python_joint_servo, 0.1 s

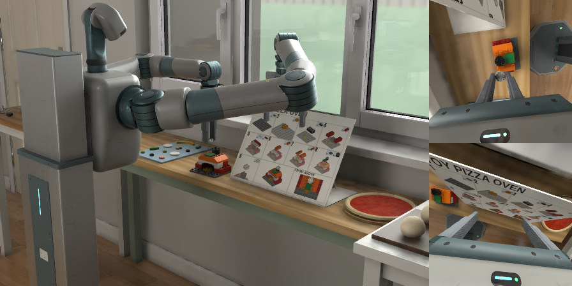R joints 107 60 -86 106 -76 106 -139, 543 -375 242, 0 0 -100, 13 -99 0, 128. L joints 95 13 -89 102 96 -92 -1, 534 -29 120, -1 1 -100, -100 -1 1, 31. Torso joints 554. Base. Camera -1018 -1534 692, 70 67 -26, 69 -72 0
right.servo_j([1.875, 1.045, -1.500, 1.853, -1.326, 1.843, -2.422])
right.gripper.move(0.128)
left.servo_j([1.665, 0.233, -1.548, 1.783, 1.673, -1.600, -0.011])
left.gripper.move(0.031)
torso.move(0.554)
base.move(0.000, 0.000, 0.000)

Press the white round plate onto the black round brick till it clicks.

right.servo_j([1.874, 1.044, -1.501, 1.855, -1.327, 1.841, -2.420])
left.servo_j([1.646, 0.154, -1.553, 1.729, 1.648, -1.585, 0.053])
left.gripper.move(0.018)
torso.move(0.555)
